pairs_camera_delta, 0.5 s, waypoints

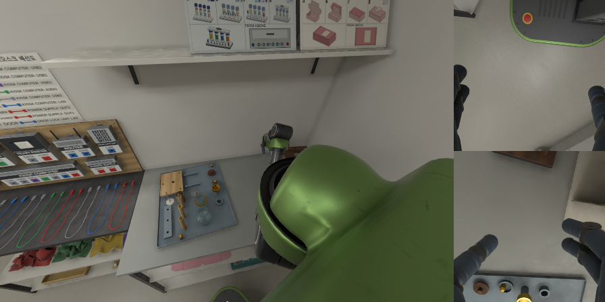R 241 33 885, 11 72 69, 40 60 -69, 69, tips 0 -44 145, 12 43 147, -12 43 146. L -183 803 406, -9 70 71, 72 54 -44, 126, tips 0 75 145, 12 -74 147, -12 -74 147. Base. Head -47 41. Camera 1616, 0 -76 -65

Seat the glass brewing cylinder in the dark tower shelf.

R: position x=-198 y=+49 z=-39 rotation rx=-1.9 ry=-15.5 rz=-10.0 grip=+1 thumb thumb_x=+0 thumb_y=-1 thumb_z=-1 index index_x=+0 index_y=+0 index_z=-1 middle middle_x=+0 middle_y=+0 middle_z=+0 | L: position x=+0 y=+0 z=+0 rotation rx=+0.1 ry=+0.1 rz=-0.1 | base forward=+0 left=+0 turn_left=+0.0
